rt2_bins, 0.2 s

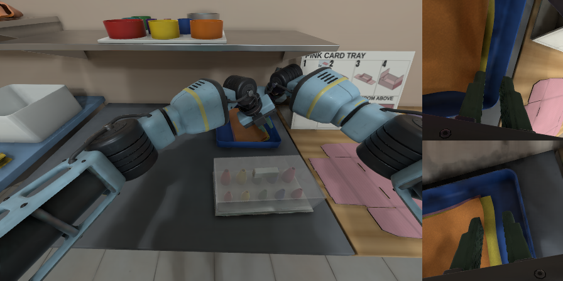R 806 -207 57, 60 7 -79, 2 -100 -7, 24. L 633 -191 66, 21 -61 -76, 3 -78 63, 18. Base. Head 2 44. Camera 216 2 393, 72 2 -70, 3 -100 0

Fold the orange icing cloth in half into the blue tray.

0 116 127 131 128 126 128 107 124 135 140 129 125 129 120 128 128 128 128 128
